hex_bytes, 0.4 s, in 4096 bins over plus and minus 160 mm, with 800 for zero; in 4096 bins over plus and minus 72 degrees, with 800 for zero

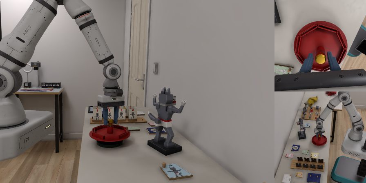R -108 252 838, 0 100 0, -83 0 -56, 38. Camera 351, 1 13 99, 100 -5 0

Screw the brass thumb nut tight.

7FB8077FE8037FD24BA7F
